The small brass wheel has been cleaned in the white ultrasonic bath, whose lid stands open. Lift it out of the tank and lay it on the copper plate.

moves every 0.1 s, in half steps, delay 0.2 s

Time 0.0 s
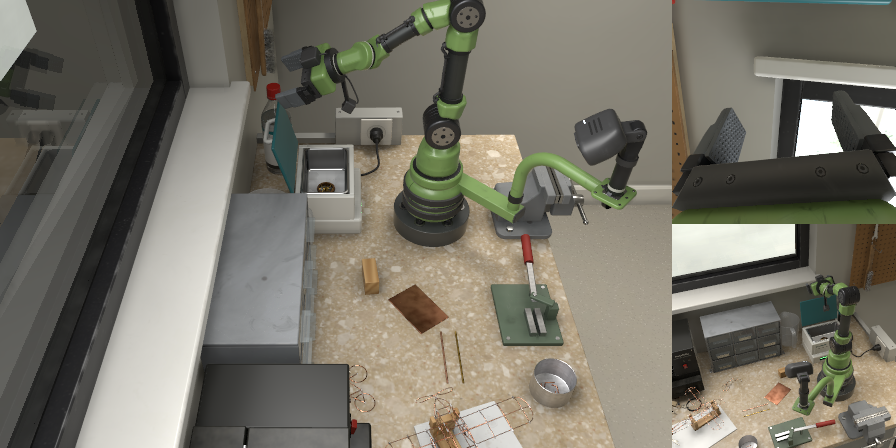C544 R470677541411541518493525404094

hold
R500506496509492495500
R497514490524478485500
R496528482545458474500
R497538476564442464495
R501544478568436462500
R504540481562442466500
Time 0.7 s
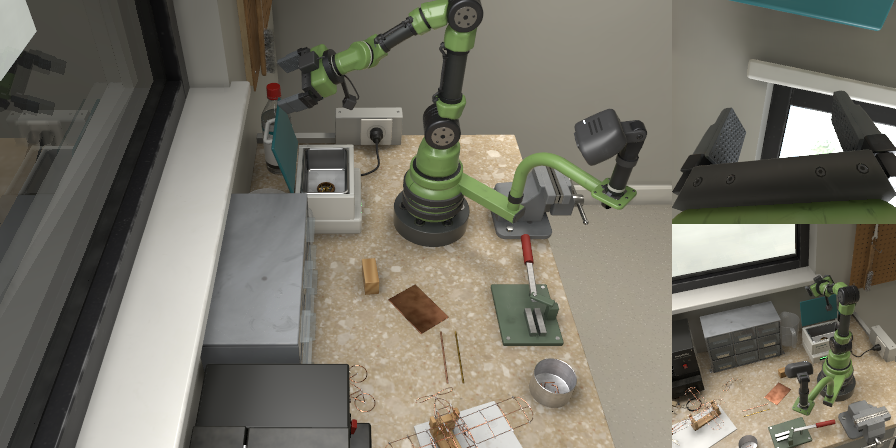C544 R469681539414550509519547414089

R505534487551450474500
R505528489544454477500
R509532491545448474491
R515542492555434469500
R521550493564420464492
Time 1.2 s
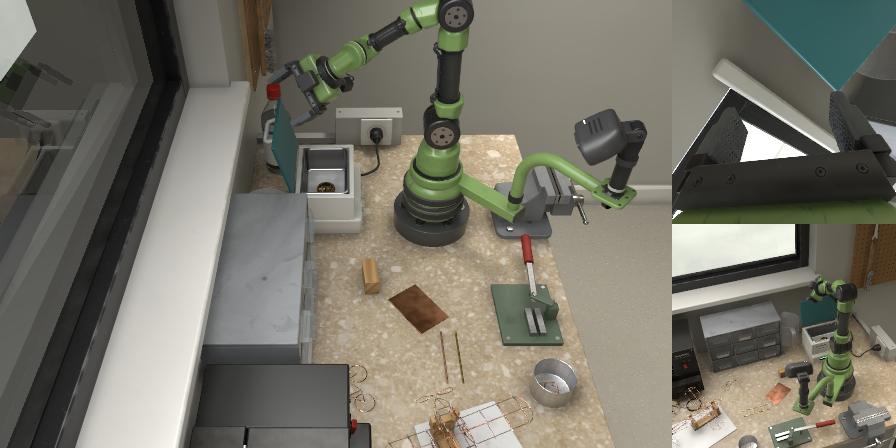C544 R470688536424565501556566449080

R526556497570408459500
R531558504569402457496
R535560510565400458500
R540562517559398457500
R545562521555394455500
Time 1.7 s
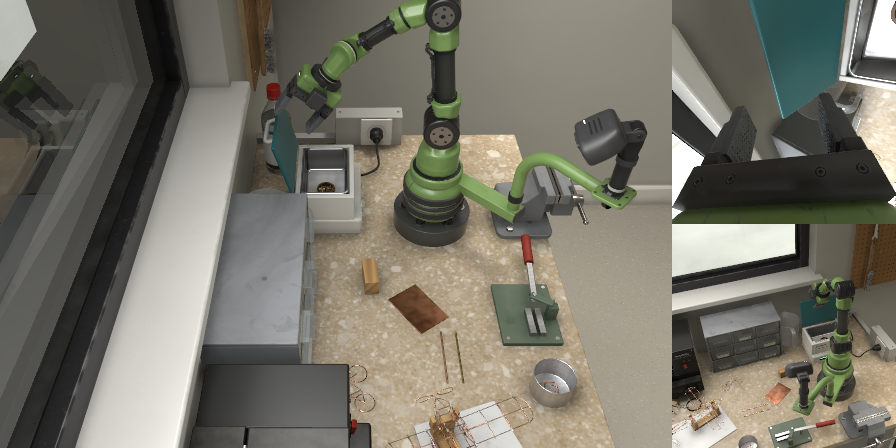C544 R475698536445583494582556516068

R548564526549392454500
R548568530543390453500
R548580534536390451500
R547598539528392452500
R540618533519408457500
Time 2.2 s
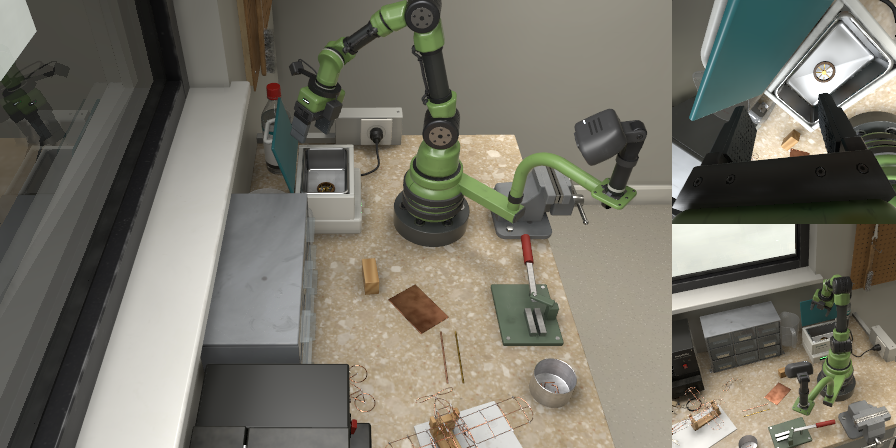C544 R485713542482598497548512587068

R529634525510434469500
R518632514506460481500
R511614505
R504580502
R502544500
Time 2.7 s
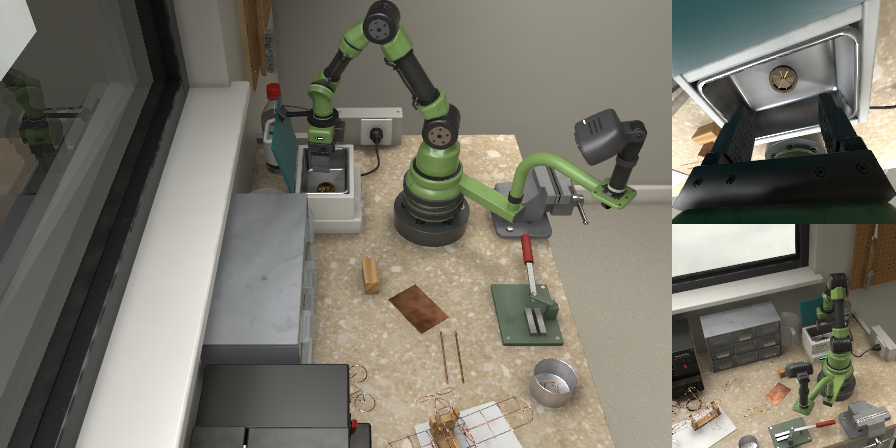C544 R490736546500600500513500599068

hold
R500504500
hold
hold
R500520496
R501540494
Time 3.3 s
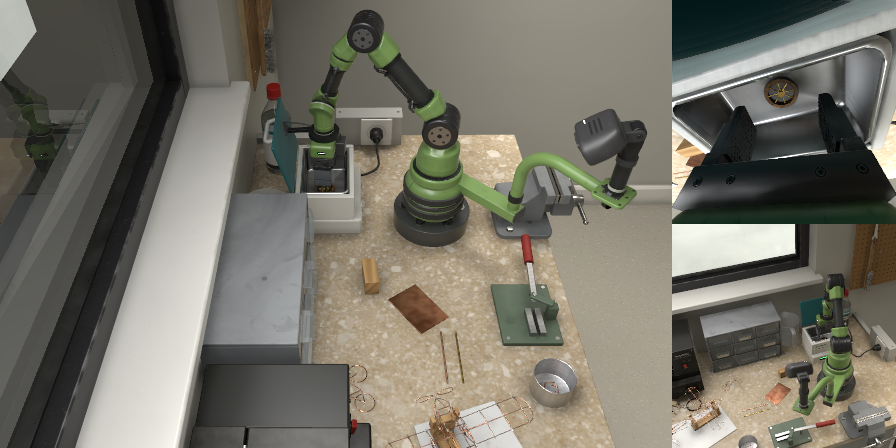C544 R490742546500600500513500599068

R501556494
R502558496
R502546498
R500532498
hold
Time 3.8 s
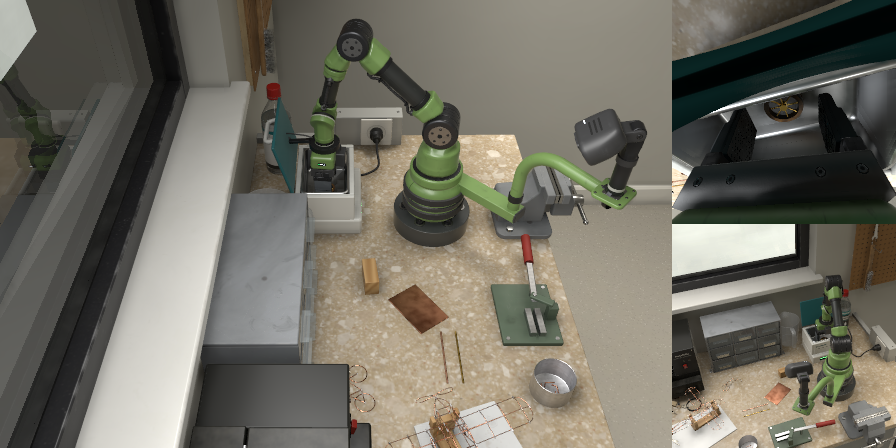C544 R490751545500600500513500599068

hold
hold
R500500500500500500460
R500500500500500500460
R500500500500500500460
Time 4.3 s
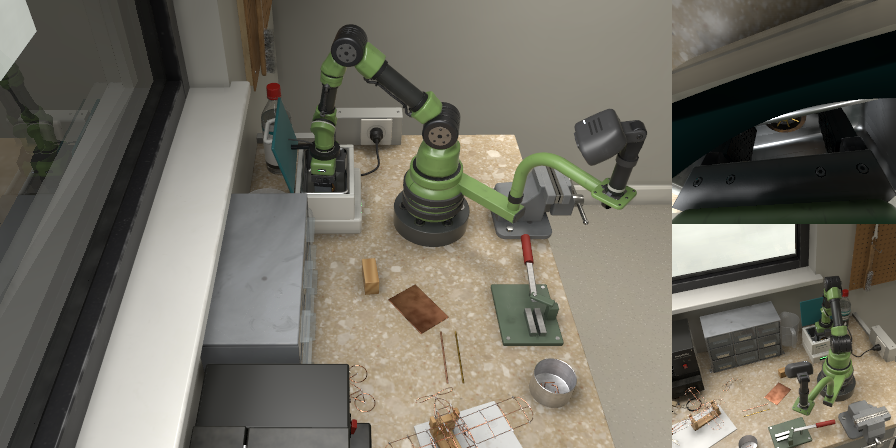C544 R490753545500600500513500599067

R500500500500500500460
R500496500500500500490
R500480500500500500490
R500458500500500500490
R500428500
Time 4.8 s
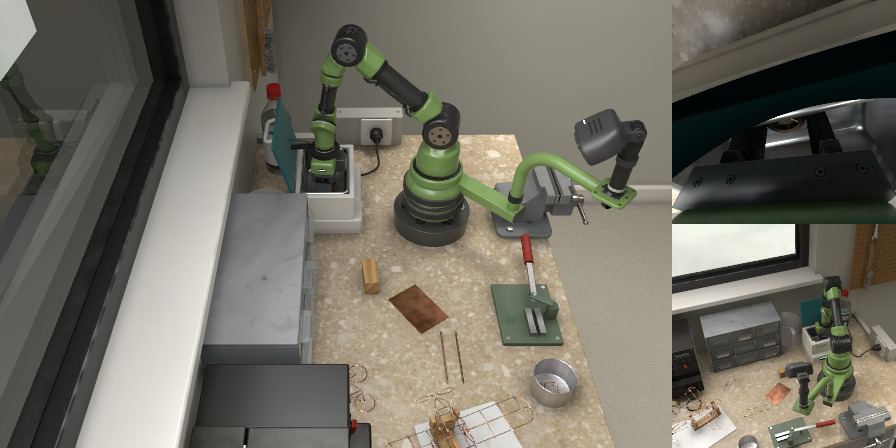C544 R490752545500600500513500599043

R500404500
R500396500
R500402500
R500430500
hold
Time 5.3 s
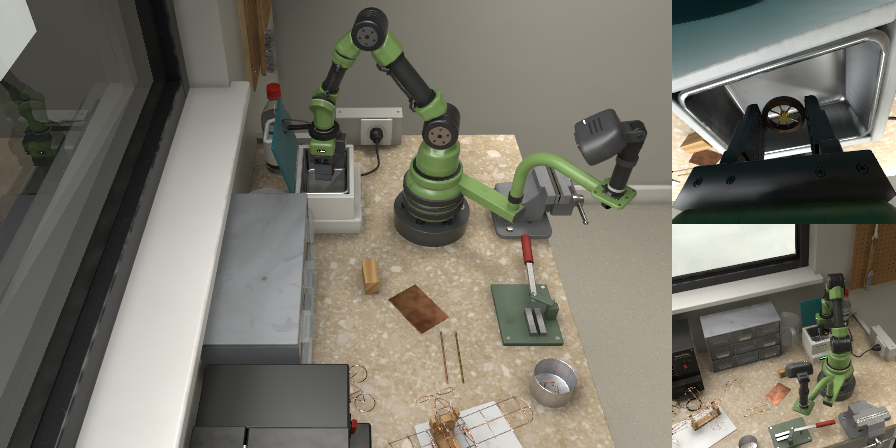C544 R490735545500600500513500599043

hold
hold
hold
R500490480500490502500
R498480454501478506500
R496472414500462518500
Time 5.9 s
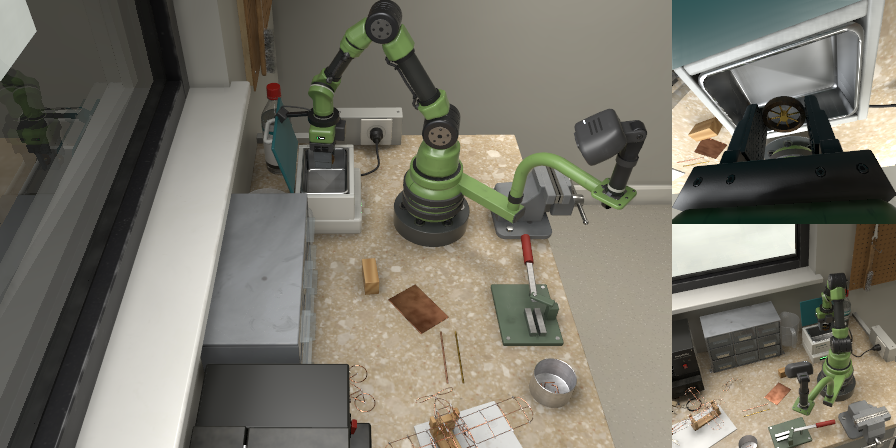C544 R490730545500600500513500599043

R496472382500450530500
R501478359497440543500
R512486347492436547500
R525496344487434544500
R540502344486434536500
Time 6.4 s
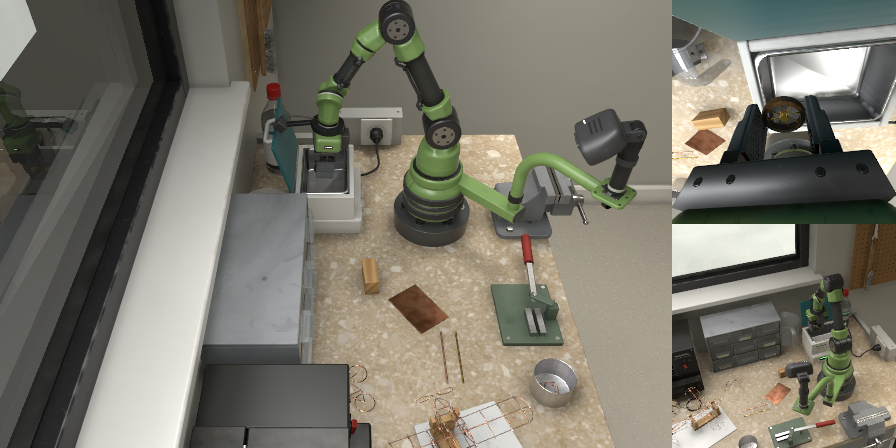C544 R490726523480598497479498598043

R556512348487434524500
R569518353491436511500
R584526359494436503500
R597532365496434498500
R608542376500434496500
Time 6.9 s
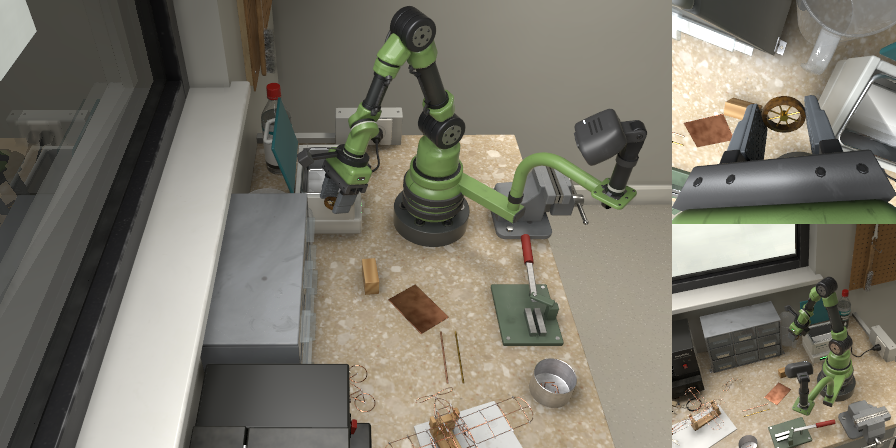C544 R498728497469593480443499582043

R615550387505436491500
R621562403518438486500
R623574417530440480500
R621588433540444479500
R613600448544450481500
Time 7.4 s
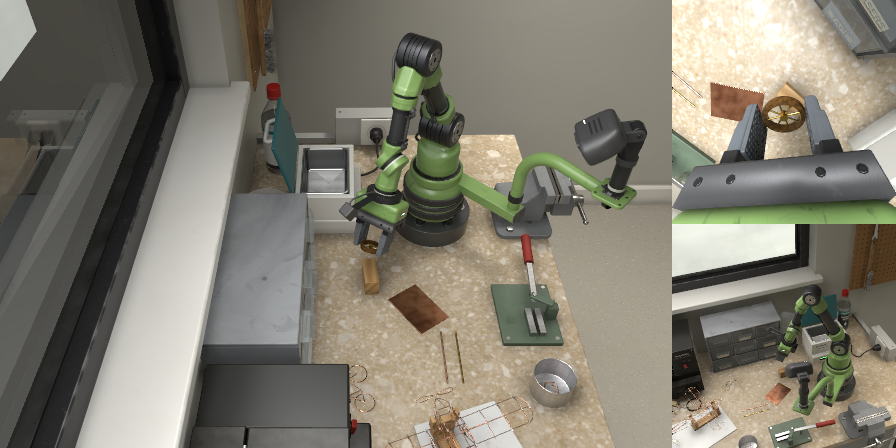C544 R521738473487596476412500547043

R594610464541460487500
R572612475531470490500
R543602487519482494500
R522582495510490497500
R508556499
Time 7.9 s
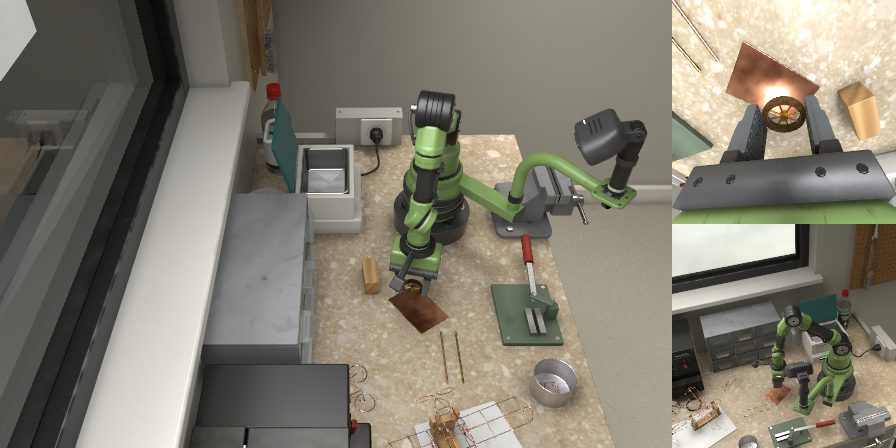C544 R537757465499600498403500523043

R502534500
hold
R500506500
hold
hold
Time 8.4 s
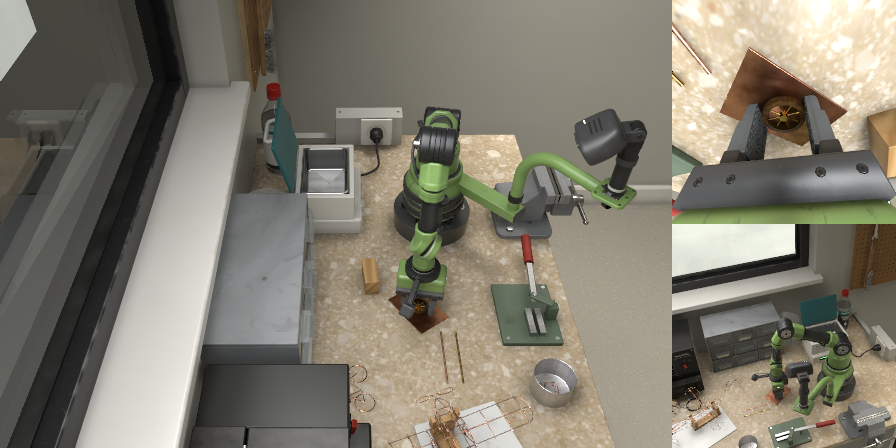C544 R539766465500600500402500520043

R500502500500500500525
hold
hold
hold
R500484500498500500508
R500460502496500500500
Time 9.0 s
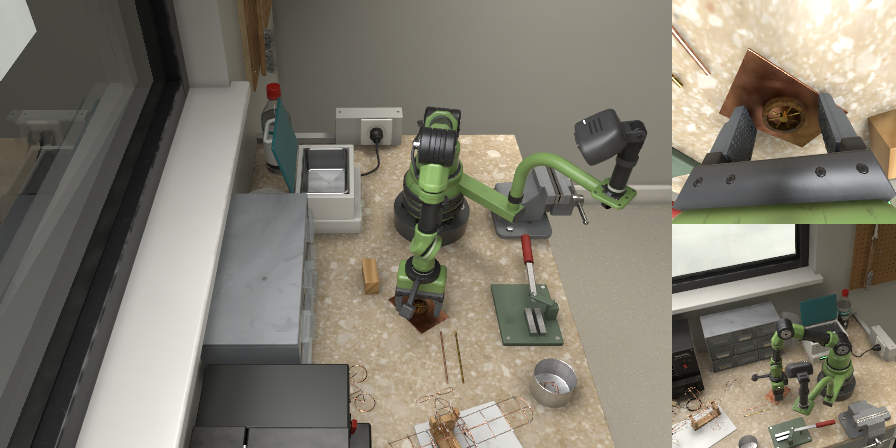C544 R539767465500600500402500520068

R500424504482500502518
R501392506463500507500
R501380512451500510500
R504388518453500510500
R504418520465500506500
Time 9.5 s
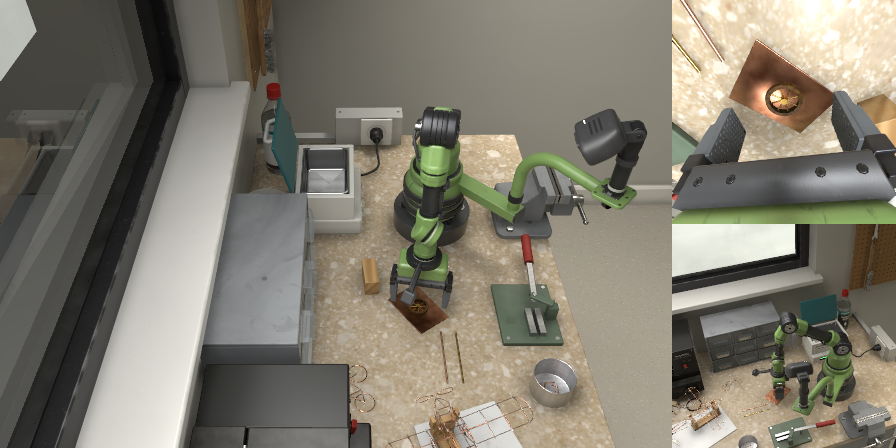C544 R539754465498599489402500520094

R504452514
hold
hold
hold
hold
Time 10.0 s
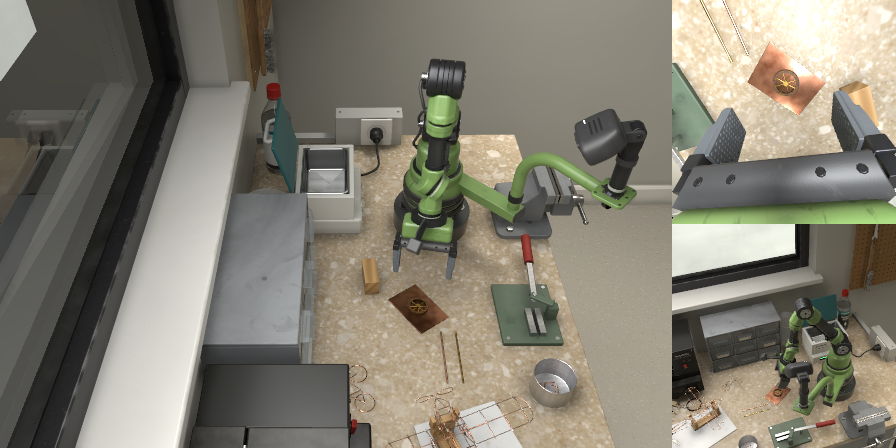C544 R540741468494595470402500520094

hold
hold
hold
hold
hold
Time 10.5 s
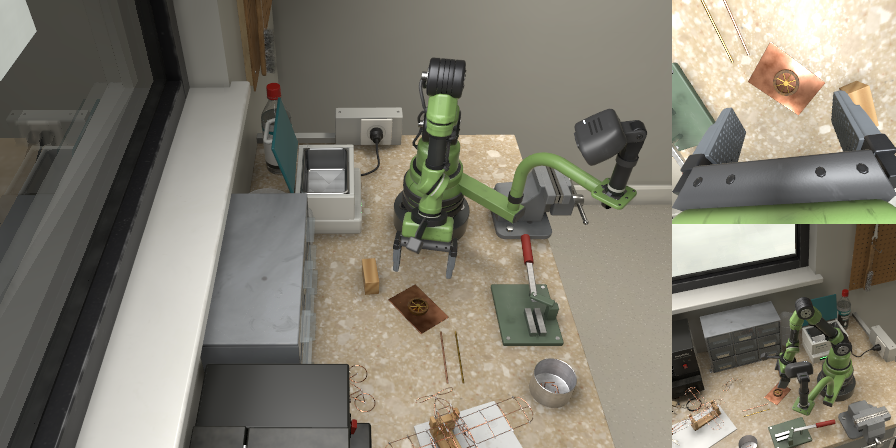C544 R540741468494595470402500520094

hold
hold
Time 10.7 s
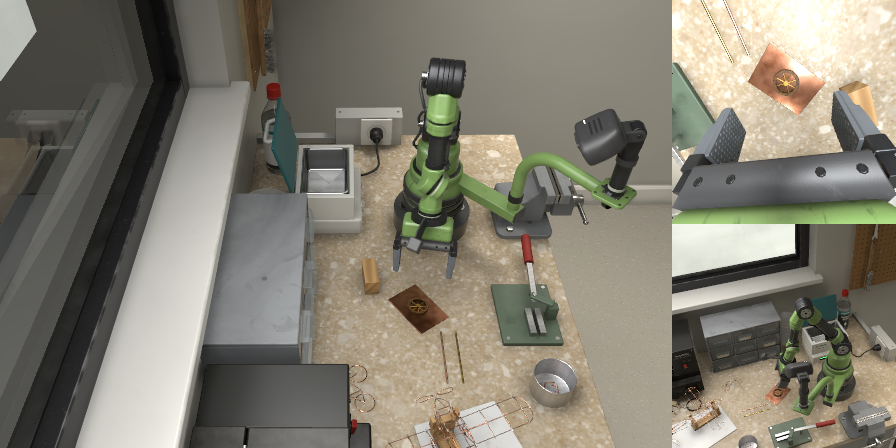C544 R540741468494595470402500520094

hold
hold
hold
hold
hold
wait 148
done
